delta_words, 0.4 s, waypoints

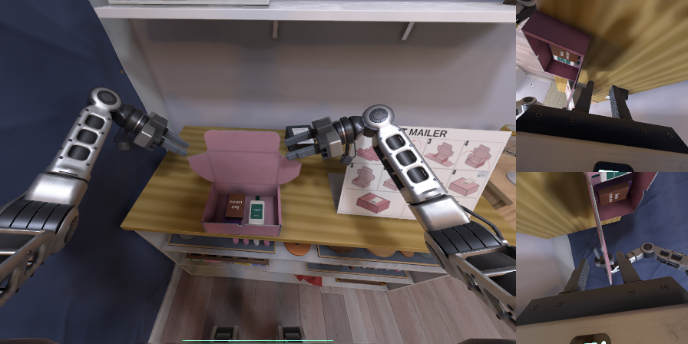R 89 311 367, -91 42 3, -4 -2 -100, 50. L -236 356 422, 66 74 8, -17 4 99, 30. Base. Head 0 48. Camera 1345, 0 74 67, 100 0 0

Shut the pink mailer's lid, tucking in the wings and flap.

R left 71 down 16 away 4 tipaway 0 close 49 L right 20 down 4 near 4 tipaway 1 cw 2 tipright 2 B500500500
